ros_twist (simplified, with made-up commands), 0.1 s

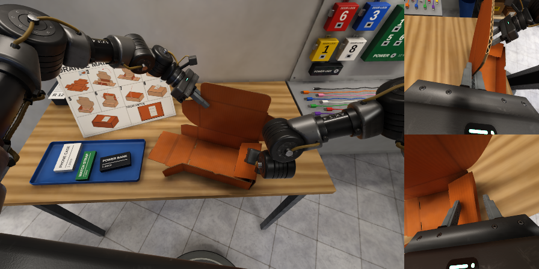R 504 -144 87, 58 2 -82, -15 -98 -13, 52. L 624 57 219, -14 -76 -64, -98 18 -1, 3. Base. Head 7 53. Camera 122 10 696, 60 7 -79, 12 -99 0

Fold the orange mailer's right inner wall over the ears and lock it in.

right_twist: {linear: {x: 0.021, y: 0.007, z: -0.053}, angular: {x: -0.13, y: -0.01, z: -0.02}}
right_gripper: {position: 0.036}
left_twist: {linear: {x: -0.032, y: 0.006, z: 0.000}, angular: {x: -0.05, y: -0.16, z: 0.00}}
left_gripper: {position: 0.000}
cmd_vel: {linear: {x: 0.000, y: 0.000}, angular: {z: 0.00}}
head: {pan: 0.00, tilt: 0.00}
